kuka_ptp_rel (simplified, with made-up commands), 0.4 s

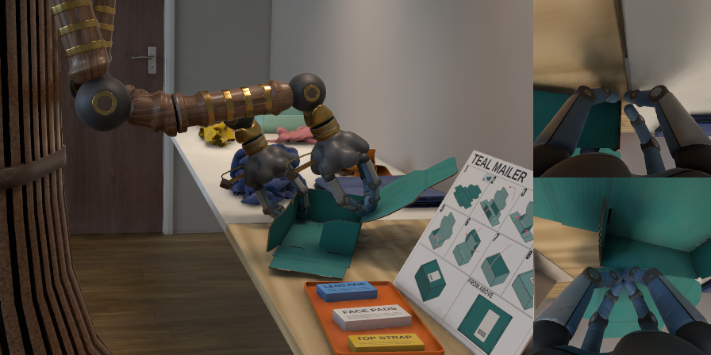R joints 20 13 -41 90 5 -70 -35, 732 -68 904, 47 14 -87, 44 82 37, 5, tips 0 -10 177, 14 0 179, 2 14 179, -10 3 177. L joints 4 -13 -20 103 -18 -64 -16, 556 138 825, 48 9 -87, -74 57 -35, 29, tips 0 18 177, 20 -1 176, 2 -30 177, -19 0 176. Torso joints 576. Base. Camera 737 -1822 1323, -12 97 -20, 99 13 3

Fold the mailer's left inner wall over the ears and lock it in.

R: PTP_REL {A1 0.33, A2 -0.92, A3 0.13, A4 -0.39, A5 -0.18, A6 1.01, A7 -0.34}
R: GRIP(7.8)
R: SET_thumb({thumb_x 0.0, thumb_y -1.0, thumb_z 2.5})
R: SET_middle({middle_x -1.1, middle_y -0.3, middle_z 0.2})
R: SET_ring({ring_x -1.0, ring_y -1.1, ring_z 0.2})
L: PTP_REL {A1 0.00, A2 0.06, A3 0.00, A4 -0.02, A5 0.03, A6 -0.05, A7 -0.02}
L: GRIP(0.0)
L: SET_thumb({thumb_x 0.0, thumb_y -18.7, thumb_z -11.8})
L: SET_index({index_x -27.0, index_y 1.2, index_z -16.8})
L: SET_middle({middle_x -0.3, middle_y 29.1, middle_z -16.5})
L: SET_ring({ring_x 26.7, ring_y 0.1, ring_z -16.5})
